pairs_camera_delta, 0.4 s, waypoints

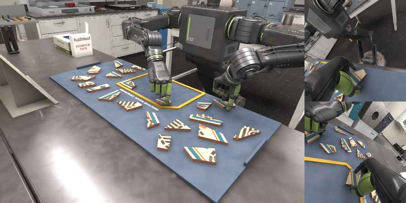R 43 -11 761, 2 90 43, 25 41 -87, 24, tips 15 20 125, 15 73 125, 6 45 65, -10 42 57, -21 41 52. L 276 4 761, -3 86 52, -6 51 -86, 34, tips 15 -13 125, 15 -81 125, 6 -44 75, -10 -40 66, -22 -39 60. Base. Camera 399, 2 -87 -49

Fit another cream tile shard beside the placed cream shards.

R: position x=-1 y=+5 z=+1 rotation rx=+0.0 ry=+0.0 rz=+0.0 grip=-15 thumb thumb_x=+1 thumb_y=+8 thumb_z=-1 index index_x=+1 index_y=-7 index_z=-1 middle middle_x=+0 middle_y=+0 middle_z=+0 ring ring_x=+0 ring_y=-1 ring_z=+1 little little_x=+0 little_y=+0 little_z=+0 | L: position x=+0 y=+0 z=+0 grip=+1 thumb thumb_x=+0 thumb_y=+0 thumb_z=+0 index index_x=+0 index_y=+0 index_z=+0 middle middle_x=+0 middle_y=+0 middle_z=+0 ring ring_x=+0 ring_y=+0 ring_z=+0 little little_x=+0 little_y=+0 little_z=+0 | base forward=+0 left=+0 turn_left=+0.0
